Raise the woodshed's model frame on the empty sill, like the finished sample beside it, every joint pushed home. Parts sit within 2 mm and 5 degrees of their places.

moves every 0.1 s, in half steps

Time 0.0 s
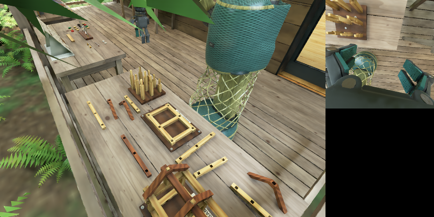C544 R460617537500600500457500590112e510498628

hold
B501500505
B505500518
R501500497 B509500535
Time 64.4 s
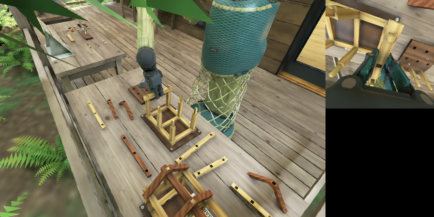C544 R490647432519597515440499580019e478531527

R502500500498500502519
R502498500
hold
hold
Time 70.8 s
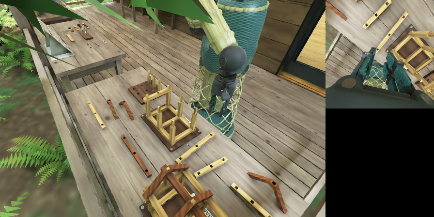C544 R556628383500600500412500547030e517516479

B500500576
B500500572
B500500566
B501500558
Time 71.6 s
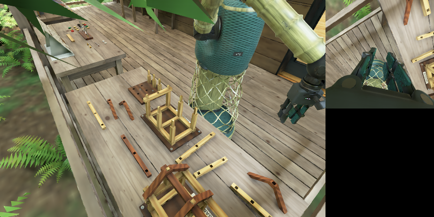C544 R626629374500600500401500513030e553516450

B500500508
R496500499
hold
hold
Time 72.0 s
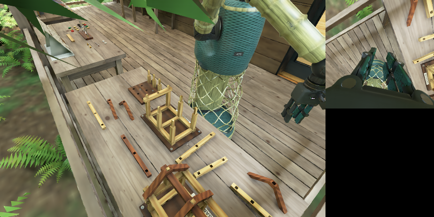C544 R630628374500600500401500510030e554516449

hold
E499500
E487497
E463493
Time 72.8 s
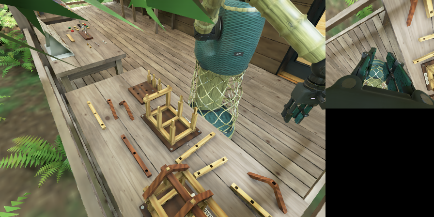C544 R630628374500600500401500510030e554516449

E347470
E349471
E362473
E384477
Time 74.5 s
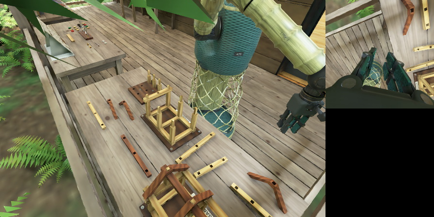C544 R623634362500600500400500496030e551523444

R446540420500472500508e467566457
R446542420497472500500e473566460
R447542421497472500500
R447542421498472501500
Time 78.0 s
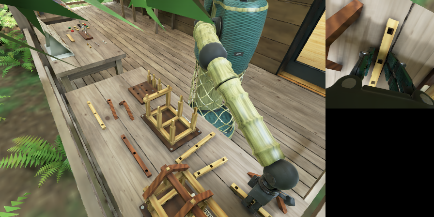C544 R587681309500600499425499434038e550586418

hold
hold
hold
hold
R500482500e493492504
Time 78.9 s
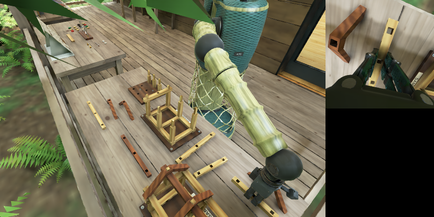C544 R585669312500600499421499439019e544575420

R452420561502534499500
R444434570503538500500
R442444577503538500500
R438450581503538500500e421420558
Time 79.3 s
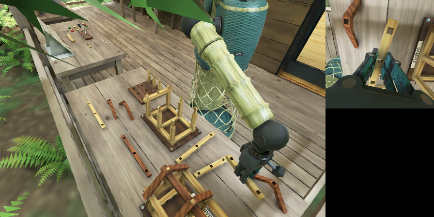C544 R574654326500600499408499462019e528554430

R435454583503540500500e421430561
R432458583503540500500
R435458583503540500500
R438458584503538500500
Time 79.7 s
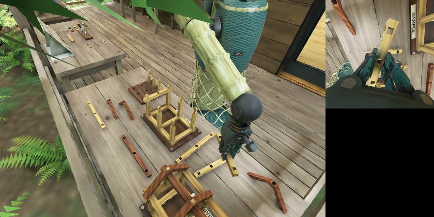C544 R559645344500600499400500490019e512539444

R435458583503538500500
R432458583503540500500e441446575
R434458582503540500500e444450578
R436460582501540502500e449452582
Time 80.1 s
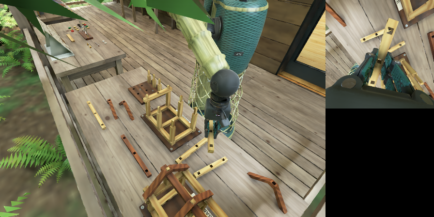C544 R545636362500600499402500519019e499527461

R436458582501540502500
R435458583503538500500
R435458583503538500500
R435460583503540500500e463462591
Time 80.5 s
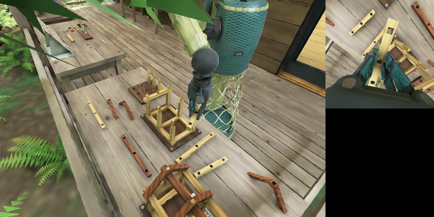C544 R531627380500600499411501546019e490517480

R435462583501540502500e463468591
R433470585501538502500e467472593
R432482586503538500500e470476590
R435502581503538500500e475482578
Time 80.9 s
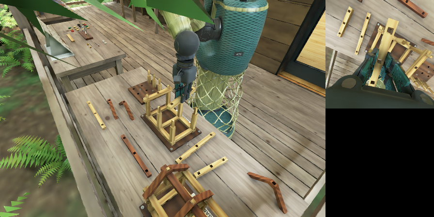C544 R519621395500600499426501567019e481511501

R443522571501534502500e480490560
R458548552503520503500e485502532
R475562532501508502500e489510502
R488554513e494510487
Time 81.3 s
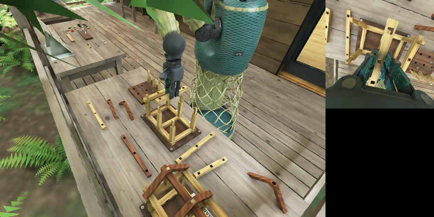C544 R508628409500600499440500580019e477511508

R495534504e498508486
R500516503e501506492
R503504503500500500500e500502497
Re499500498
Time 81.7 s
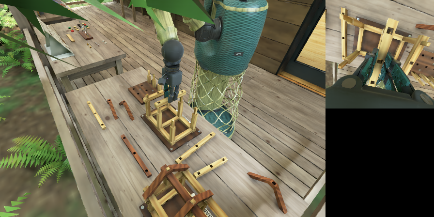C544 R507635410500600500441500581019e477512507

hold
hold
R502498499
hold
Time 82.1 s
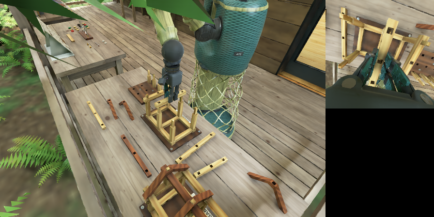C544 R507635410500600500441500581019e477512507

hold
R500504500
R498510501
R500512500
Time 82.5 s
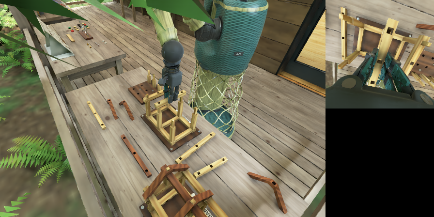C544 R507636410500600500441500581019e477512506

R500510500
hold
hold
hold
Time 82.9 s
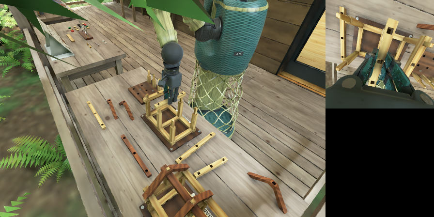C544 R507637410500600500441500581019e477512505

R501514502
R501528502501498502500e498510486
R501534502
R500532500500500500500
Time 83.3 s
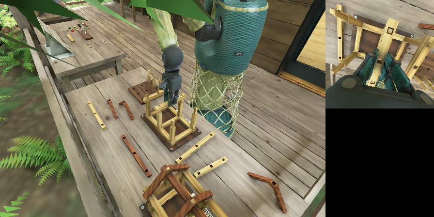C544 R507641410499600500440499580020e477514503

R500522500
hold
hold
hold
R496514498
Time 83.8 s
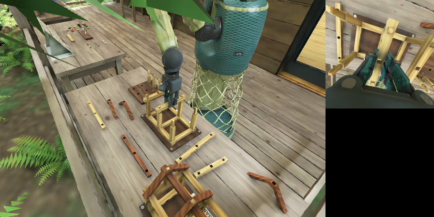C544 R507643410500600500440500580019e477514502

R495524497
R493528495
R495526497
R495520497
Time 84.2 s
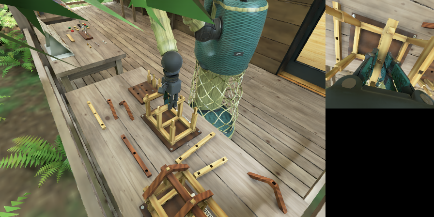C544 R507646410499600500440500580019e477515500

R497518497
hold
hold
hold
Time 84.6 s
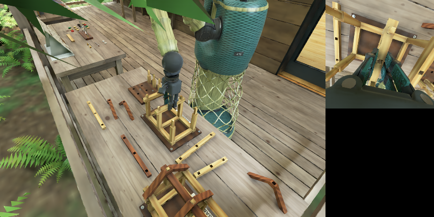C544 R507647410499600499440500580019e478515500

R496516498503500497500
R497518500505500493500e478524496
R496520498506500492500e473530497
R497520500505500493500e478528493
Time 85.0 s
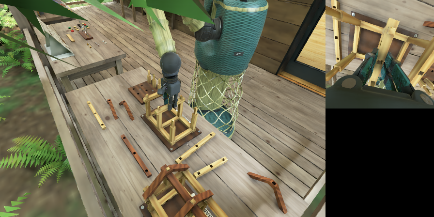C544 R507647410502600502440500580020e475518500

R497520500505500496500e485520492
R497520500503500497500e491514492
Re493512492
hold
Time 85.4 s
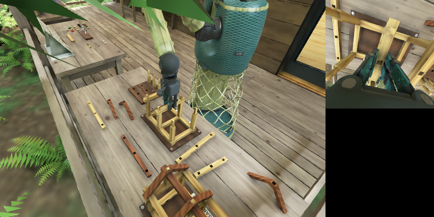C544 R506647410504600503440500580019e473520500

R499518498502500499500
hold
hold
R500510500
R500504500500500500519
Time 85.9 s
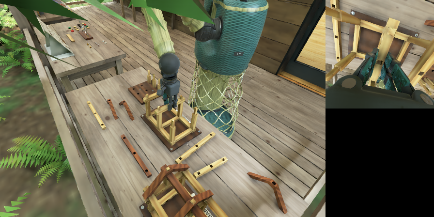C544 R506647410504600504440500580019e473520500

R500502500
hold
hold
hold
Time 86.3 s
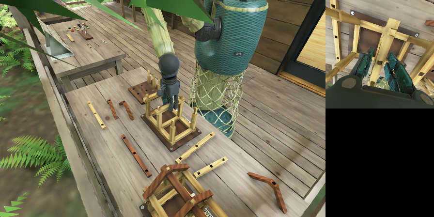C544 R506647410504600504440500580038e473520500

hold
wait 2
R501484502
R503468500
R504450499498502501500
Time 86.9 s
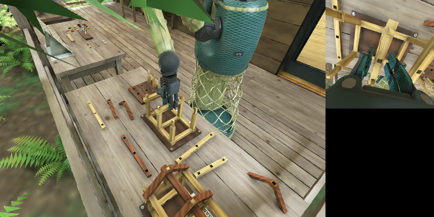C544 R506645410504600504440500580038e473518502

R506444495e510480521
R517462477e514490495
R531488460501502502500e524496461
R545514439501504502500e537502430
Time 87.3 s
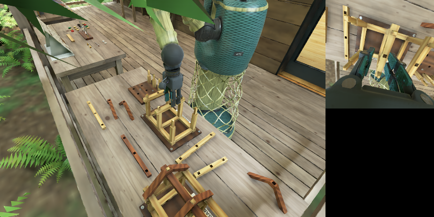C544 R510636405503600503441500581038e477515500

R555528426498504501500e544508414
R559534422498504501500e550514408
R560536423498504501500e551518410
R559536422497504500500
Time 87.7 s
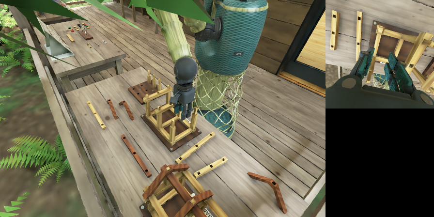C544 R522643389502600503444498583038e488518481

R559536422497504500500
R561536420497504500500e556528419
R562536419496504501500e556534422
R561536420497504503500e559536425
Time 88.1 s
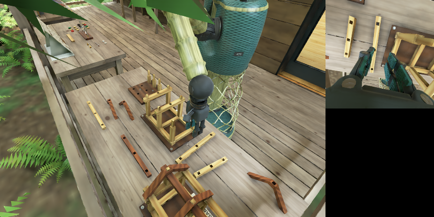C544 R535651371501600502446499584038e500524463

R559534422498504501500
R556534422497504500500
R556536422496504501500
R552540428496504501500e554548440
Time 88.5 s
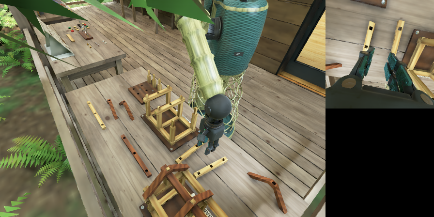C544 R545657356500600502449499586038e514533447

R544546441497504500500e542550448
R525556462497504500500e531544460
R511558482e520536472
R503546495498502501500e507526483
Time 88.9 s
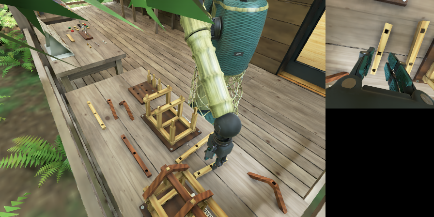C544 R553670345500600501451499587038e522543438

R501530502498502501500
R501514502
hold
R500498500
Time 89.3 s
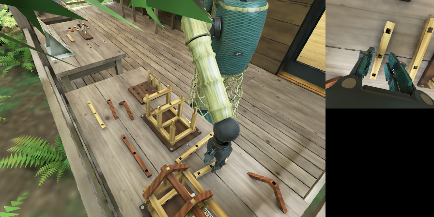C544 R554674345499600500452500588038e522545436

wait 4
R500500500
hold
hold
hold
R500514500
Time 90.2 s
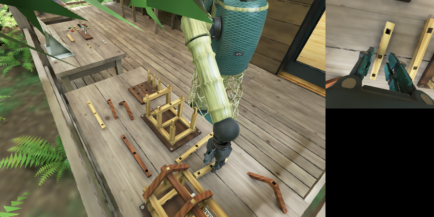C544 R553674345499600500452500588038e522545436

R500530500
R500536500
R500530500
R501516502
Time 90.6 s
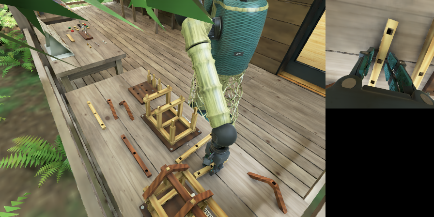C544 R553681345499600500452500588038e523548434

hold
hold
R500498500500500500472
R500500500
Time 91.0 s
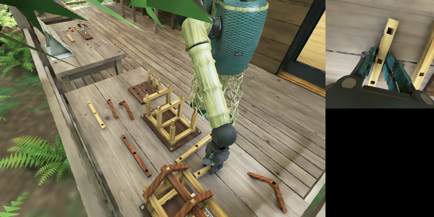C544 R553681345499600500452500588022e523549434

hold
hold
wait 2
R501484502
R498466504
